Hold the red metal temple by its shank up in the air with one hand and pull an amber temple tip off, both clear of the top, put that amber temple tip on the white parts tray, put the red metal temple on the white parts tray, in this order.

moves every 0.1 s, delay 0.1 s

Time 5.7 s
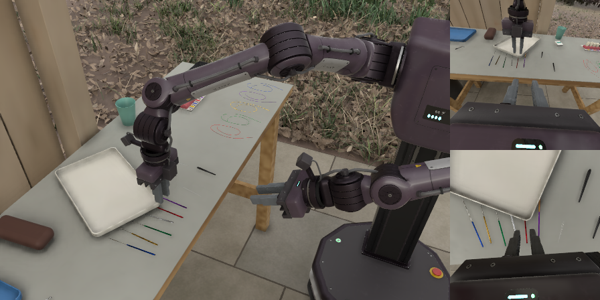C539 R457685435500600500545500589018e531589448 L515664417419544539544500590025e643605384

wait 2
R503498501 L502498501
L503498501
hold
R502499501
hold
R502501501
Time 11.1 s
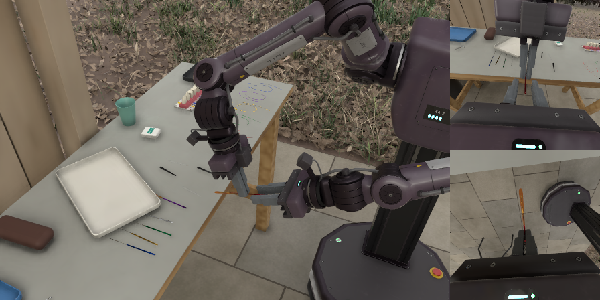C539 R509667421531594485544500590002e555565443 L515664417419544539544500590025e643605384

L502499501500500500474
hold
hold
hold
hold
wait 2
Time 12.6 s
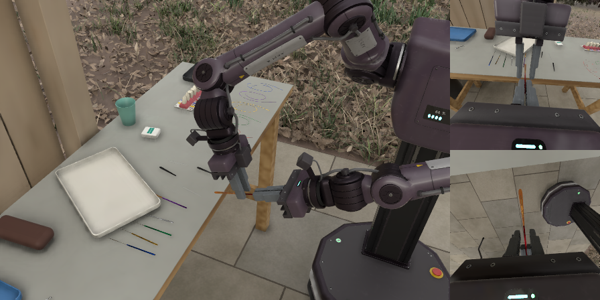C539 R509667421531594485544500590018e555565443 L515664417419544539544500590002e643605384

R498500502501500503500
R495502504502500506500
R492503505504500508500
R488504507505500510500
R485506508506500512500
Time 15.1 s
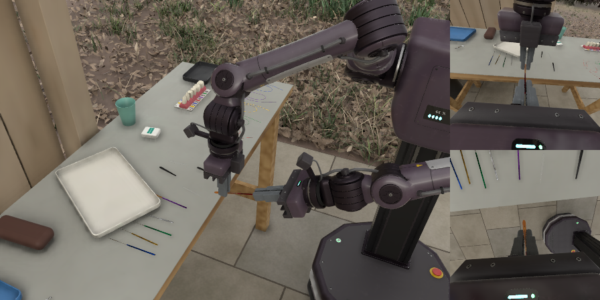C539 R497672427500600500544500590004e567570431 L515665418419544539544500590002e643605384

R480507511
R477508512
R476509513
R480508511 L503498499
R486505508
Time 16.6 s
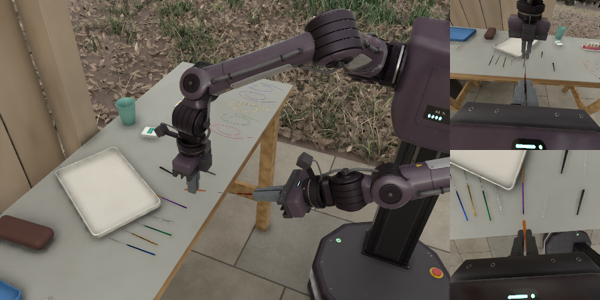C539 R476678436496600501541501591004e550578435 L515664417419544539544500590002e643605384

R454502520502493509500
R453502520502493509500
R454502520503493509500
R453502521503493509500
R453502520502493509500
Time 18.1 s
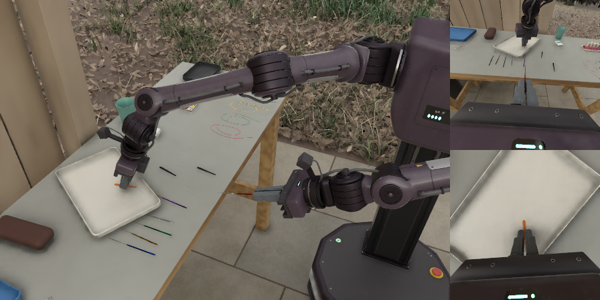C539 R427694457466594506517500598004e524605452 L515664417419544539544500590002e643605384

R502499501500500500514
hold
hold
hold
hold
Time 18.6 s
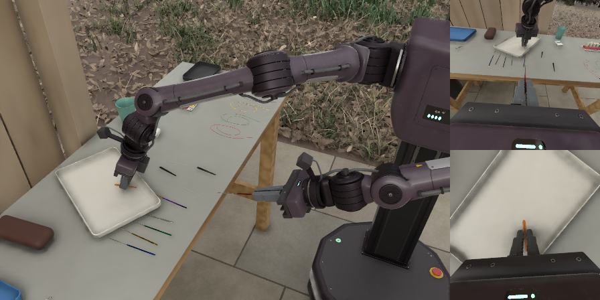C539 R427694457466594506517500598014e524605452 L515664417419544539544500590002e643605384

hold
hold
hold
R502492501
R503483500
R507472498500500499500
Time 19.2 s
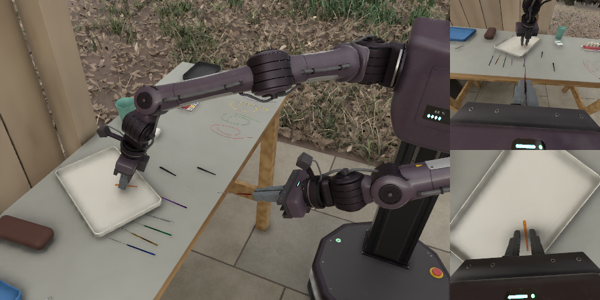C539 R427692457466594506517500598018e524604452 L515664417419544539544500590002e643605384

R515466495500502498500
R531472488498504496500
R544482483498505493500
R550487481498506492500
R551490480498507491500
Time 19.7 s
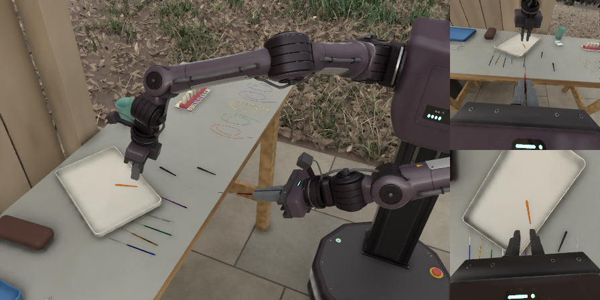C539 R441679451474596505523501597018e532591445 L515664417419544539544500590002e643605384

R551490480498507491500
R552490480497507491500
R552489480497507492500
R551489480498506492500
R551489480498506491500
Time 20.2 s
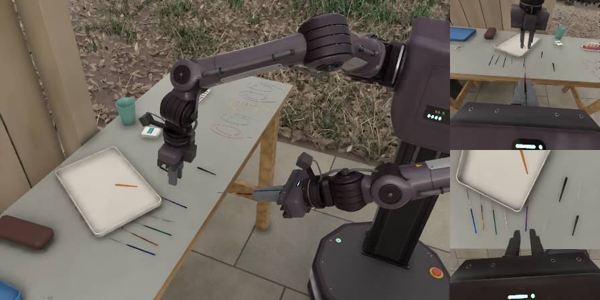C539 R469674439489599503536502593018e548579436 L515664418419544539544500590002e643605384

R552490479498506491500e523481498
R550492479498504494500e528484496
R549493478499502497500e533488492
R546494480500501498500
R540495482
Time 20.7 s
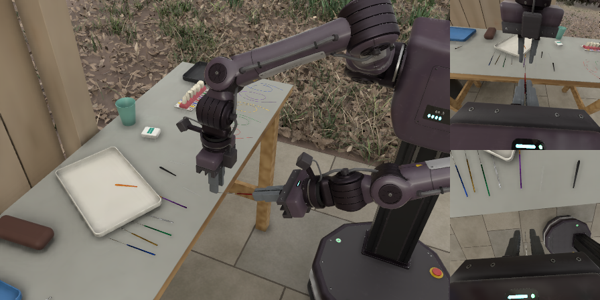C539 R495669427499600500543500590018e565570432 L515664418419544539544500590002e643605384

R529496487
R519497492
R510499497
hold
hold
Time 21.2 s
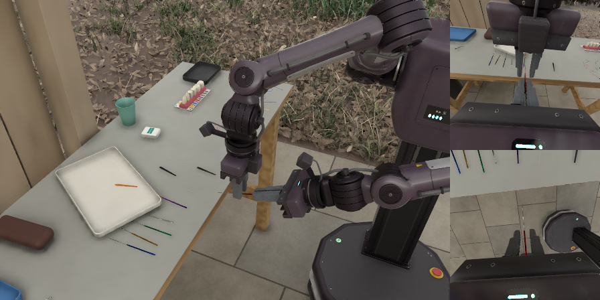C539 R506668422500600500544500590018e577567430 L515664418419544539544500590002e643605384

hold
R502498500500500500482
hold
R501499500
hold
hold
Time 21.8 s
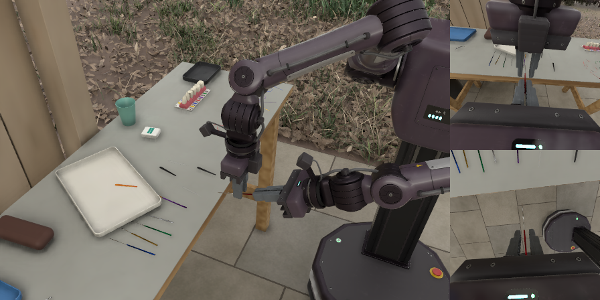C539 R506668422500600500544500590008e577567430 L515664417419544539544500590002e643605384

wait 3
L502499501500500500515
hold
L501499500
hold
hold
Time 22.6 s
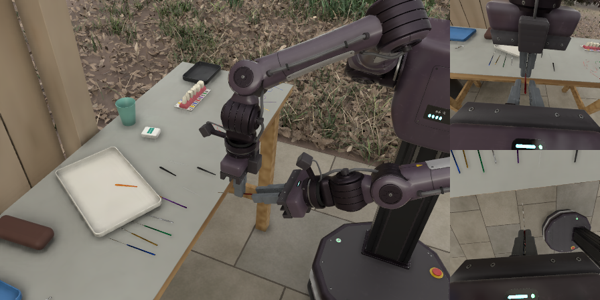C539 R506668422500600500544500590002e577567430 L515664417419544539544500590017e643605384

hold
R499500502 L504497500
R493502505 L509495498
R483505509500500501500 L514492495e510491494
R473509512500499502500 L519489492e514489491
R464510514501498503500 L521488490e518488490
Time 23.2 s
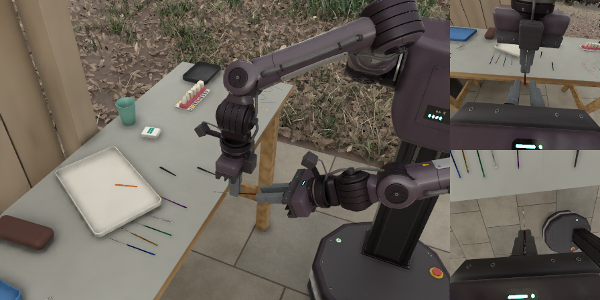C539 R502669424500600500544500590002e573569430 L518663416419544539544500590017e645602382

R456508515502496506500 L522487490
R453507515502495508500 L520489492
R452506514502494508500 L516491494
R451506514502494508500 L511494496
R450506515502494509500
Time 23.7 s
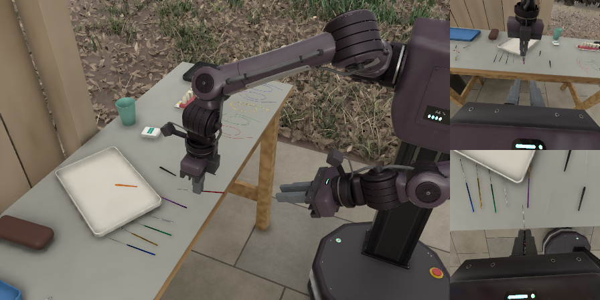C539 R478675432490599503536501593002e557577431 L529657411419544539544500590017e655596377

R450506514502494509500
R451506514502494508500
R452506514502495508500
R451506514502495509500
R452507513502494509500
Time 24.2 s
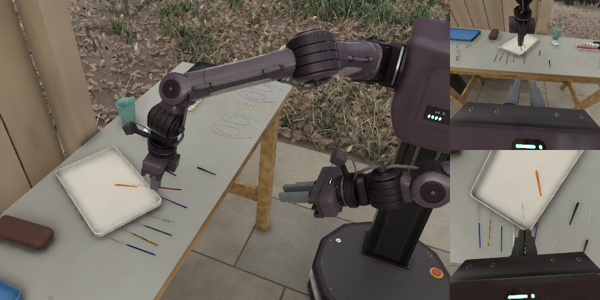C539 R450679440476597506526501597002e541588437 L529657411419544539544500590017e656596376

R453509512502494508500
R464516509501496507500
R481526505500498504500
R495527501500499502500
R501520500
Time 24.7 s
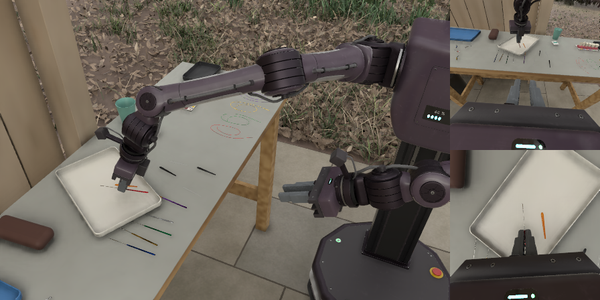C539 R429688445464593507518500598002e528602446 L529657411419544539544500590017e656596376

R503511500
R503504501
hold
hold
hold
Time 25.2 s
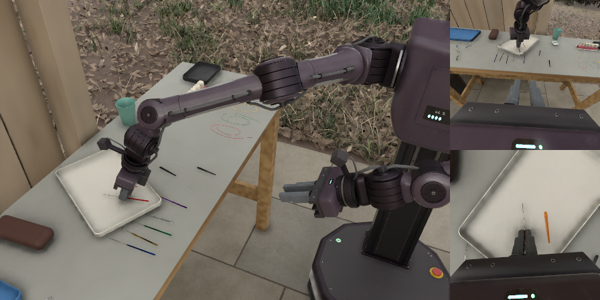C539 R428694445463593506518500598002e528606446 L529656411419544539544500590017e656596376

R501499500500500500516
hold
R502499501
hold
hold
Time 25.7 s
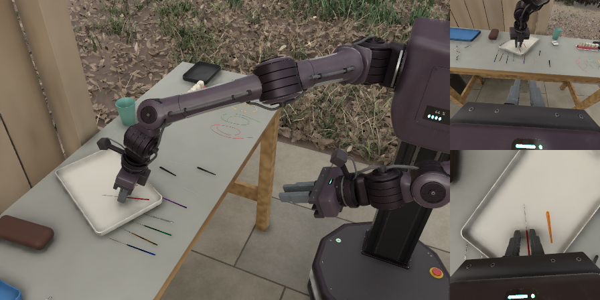C539 R428694445463593506518500598018e527606446 L529657411419544539544500590017e656596376

hold
R502495500
R502489500
R504478501
R508467503
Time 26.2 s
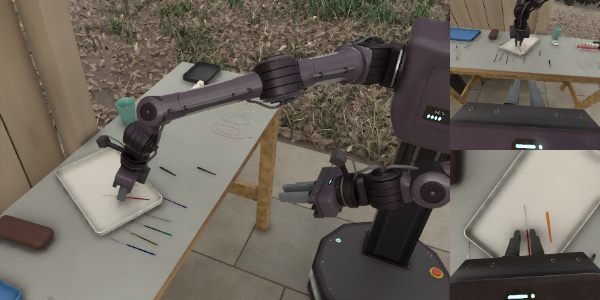C539 R429691445463593506517500598018e528604446 L529657411419544539544500590017e656596376

R514461503
R521463505
R522470506
R517479505
R510489504
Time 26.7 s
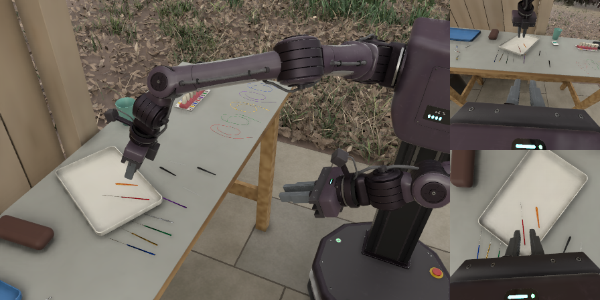C539 R437673447463593506517501598018e536591440 L530656411419544539544500590017e656596376

R504496502
hold
hold
hold
hold
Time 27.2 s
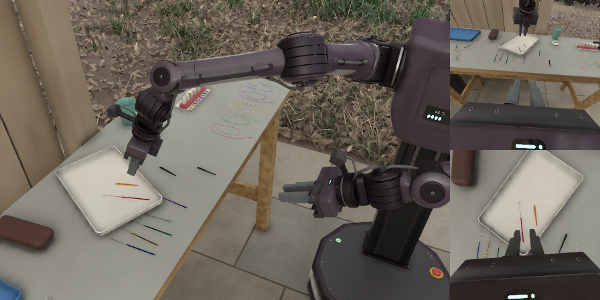C539 R438672448463593506517500598018e538589439 L529657411419544539544500590017e656596376

hold
hold
hold
hold
hold
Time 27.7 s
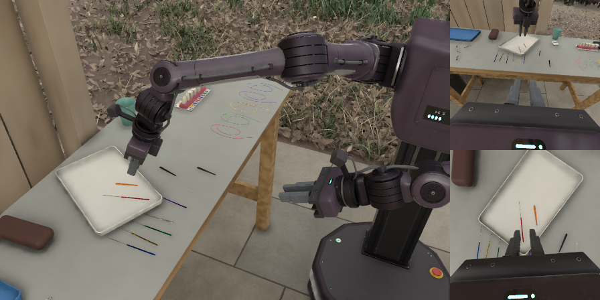C539 R438672448463593506518500598018e538589439 L529657411419544539544500590017e656596376

done
